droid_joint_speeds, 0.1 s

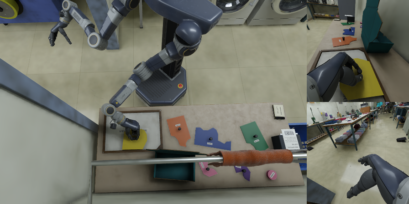R joints 6 62 85 89 -6 -99 -33, 499 -463 101, 44 56 -71, 78 -62 0, 96, tips 15 -12 123, 21 106 124, 4 106 125, -13 107 122, -28 104 102. L joints -28 53 47 51 -88 -94 147, 578 320 37, 41 51 -75, 79 -61 2, 4, tips 14 -32 124, 16 -58 126, 7 -44 65, -10 -42 58, -22 -41 52. Torso joints 472. Base. Camera 593 498 1133, -22 -22 -95, -71 70 0

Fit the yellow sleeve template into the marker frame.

[0.00, 0.00, 0.00, 0.00, 0.00, -0.01, 0.00, 0.00, 0.000, 0.000, 0.000, 0.000, 0.000, 0.000, 0.000, 0.000, 0.000, 0.000, 0.000, 0.000, 0.000, 0.000, 0.000, 0.00, -0.03, 0.00, -0.02, 0.02, 0.02, 0.03, 1.00, 0.000, 0.000, 0.000, 0.000, 0.000, 0.000, 0.000, 0.000, 0.000, 0.000, 0.000, 0.000, 0.000, 0.000, 0.000, 0.000, 0.000, 0.000, 0.00]
